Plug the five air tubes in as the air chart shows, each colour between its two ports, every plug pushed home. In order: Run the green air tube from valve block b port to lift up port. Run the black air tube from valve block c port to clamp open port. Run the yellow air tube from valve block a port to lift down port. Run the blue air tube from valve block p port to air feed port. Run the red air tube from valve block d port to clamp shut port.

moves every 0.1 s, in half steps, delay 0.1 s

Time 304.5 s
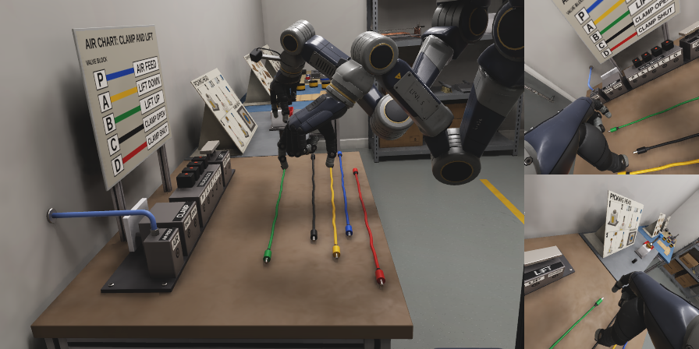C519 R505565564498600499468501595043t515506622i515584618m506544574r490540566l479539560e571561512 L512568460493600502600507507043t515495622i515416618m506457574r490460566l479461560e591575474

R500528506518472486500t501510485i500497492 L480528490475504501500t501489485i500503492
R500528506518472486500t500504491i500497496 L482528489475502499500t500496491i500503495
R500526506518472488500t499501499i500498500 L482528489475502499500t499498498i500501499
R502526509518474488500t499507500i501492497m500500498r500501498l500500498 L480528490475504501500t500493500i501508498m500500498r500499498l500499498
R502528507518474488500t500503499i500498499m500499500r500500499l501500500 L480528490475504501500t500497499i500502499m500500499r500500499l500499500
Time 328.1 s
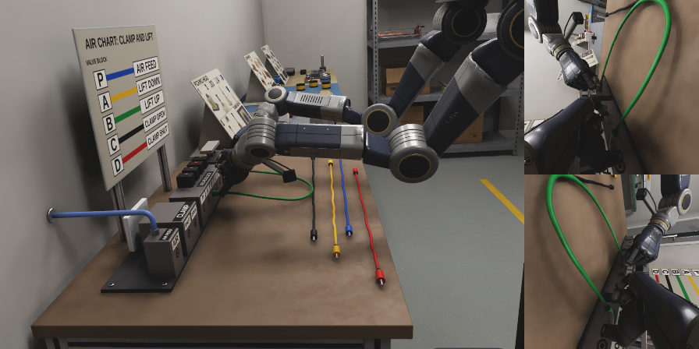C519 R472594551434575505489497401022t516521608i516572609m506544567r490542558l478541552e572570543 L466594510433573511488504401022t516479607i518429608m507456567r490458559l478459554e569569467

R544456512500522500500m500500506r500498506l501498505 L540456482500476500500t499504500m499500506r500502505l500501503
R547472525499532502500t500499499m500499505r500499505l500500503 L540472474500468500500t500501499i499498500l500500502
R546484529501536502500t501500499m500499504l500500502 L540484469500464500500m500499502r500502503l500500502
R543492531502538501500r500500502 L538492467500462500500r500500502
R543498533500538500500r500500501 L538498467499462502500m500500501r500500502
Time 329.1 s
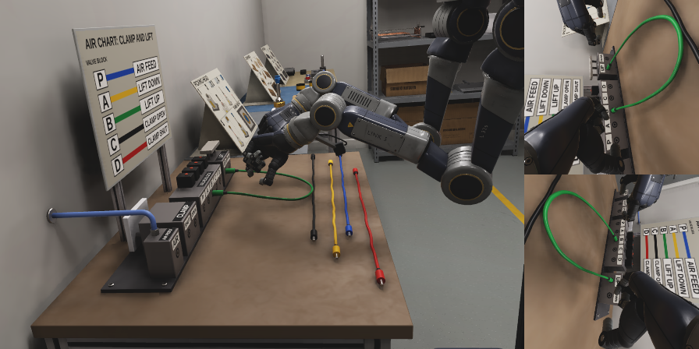C519 R496586568449573545432497427029t516517607i516578608m506543574r490540566l478539560e598583538 L487586492440573467551504414029t516483607i516422608m506456574r490460566l479461560e594581461

R543500533502538501500i500500499 L536498466500464500500e530506498
R542498534501536502500 L536498466500462500500
R542498534501536502500 L537500464500462500500
R540498534502538501500 L537498464500462500500
R540498534502538501500 L535500464500462500500
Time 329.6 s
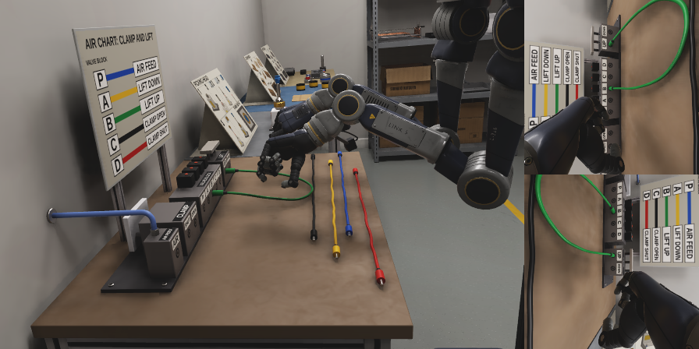C519 R508586579467572561410496456029t516517607i516578607m506543574r490540566l478539560e609586538 L497586482454573449578505437029t516483607i516422608m506456574r490460566l479461560e601583459

R540500534501538502500 L534502466498462499500
R541504532500538500500 L534506466498462499500
R541510532500538500500 L534512466500462500500
R539518533502536501500 L532520467500462500500
R537526531502536501500 L531526469500464500500
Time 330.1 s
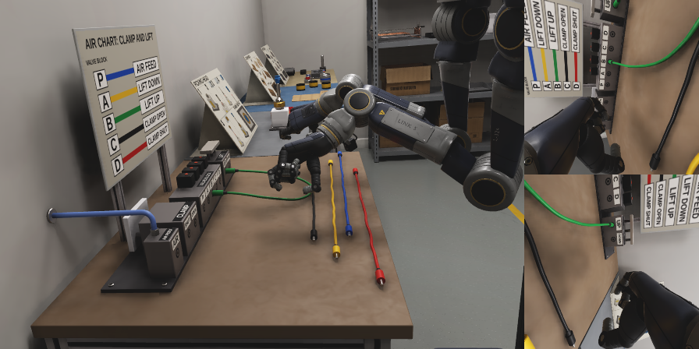C519 R520588589490572569401495490029t516517607i516578607m506543574r490540566l478539560e616586539 L507589472475573436595505469029t516483607i516422608m506456574r490460566l479461560e604584458

R536534528501534502500 L529534469500466500500
R532540527501528502500 L526538472500470500500
R527538522500516500500 L523536477498482499500
R519528514 L517528482
R514518508 L514518487500498500500
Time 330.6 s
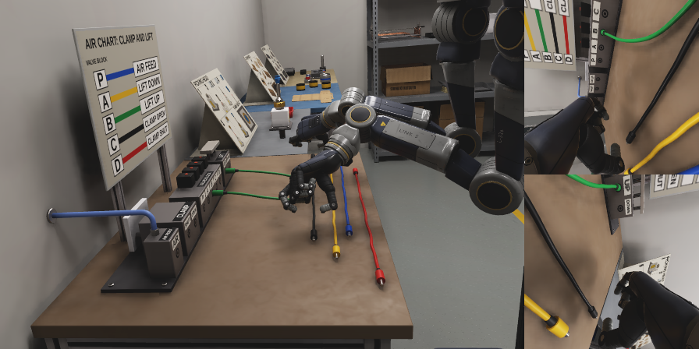C519 R528598596503572570401495510029t516517607i516578607m506543574r490540566l478539560e623586541 L514598465489572431599505489029t516483607i516422608m506456574r490460566l479461560e605585453

R509508505 L508508494
L505504497
R502502501
L502500499
hold
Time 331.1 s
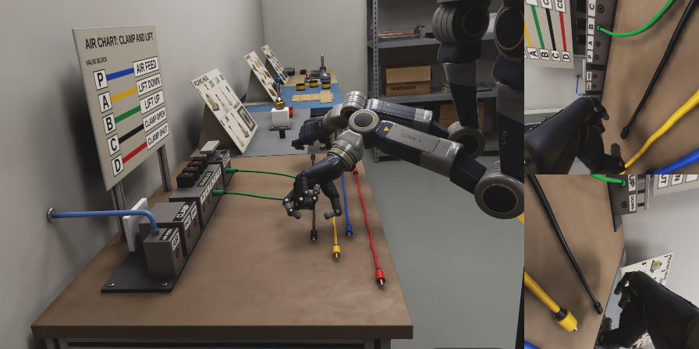C519 R529600597503572570401495510029t516517607i516578607m506543574r490540566l478539560e624586541 L515600465489572432599505490029t516483607i516422608m506456574r490460566l479461560e606585451

hold
R501508502t501505500i501495501 L501508496500500494500t501495500i501505500
R502518507 L500520494499500487500
R504524509i501495500 L498526491500500485500i501505500
R504526509t500502500i500495500 L498526491499500487500t500497500i500505500
R504524509t500502500i500495500 L500524492498500491500t500498500i500505500
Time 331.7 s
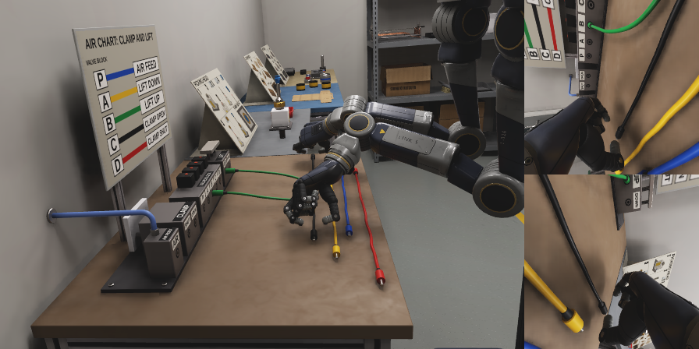C519 R529604598503572570401495510021t517521607i517572608m506543574r490540566l478539560e626586541 L515604463495572431599497490022t517479607i517428608m506456574r490460566l479461560e605585453

R502520507i500495500 L502522492i500505500
R503514505t501503500i501495500 L502516492501500498500t501497500i501505500
R501508502t501503500i501495500 L502508494t501497500i501505500
Rt501503500i501495500 L501506496t501496500i501505501
Rt501503500i500495500 Lt500496500i500504501
